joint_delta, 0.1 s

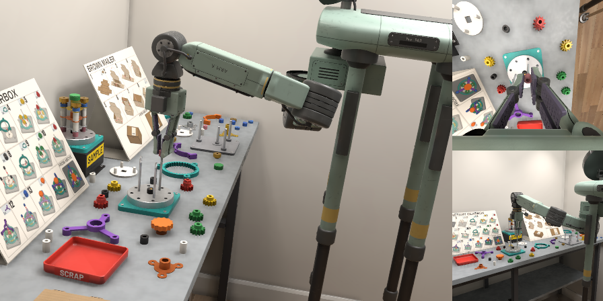R joints -103 105 74 99 72 103 97, 528 378 141, 0 0 -100, -99 12 0, 12. Torso joints 576. Base. Camera 124 1693 600, 18 -93 -31, -97 -22 10

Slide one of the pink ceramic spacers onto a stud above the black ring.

R498492508509508492498497 B500500500
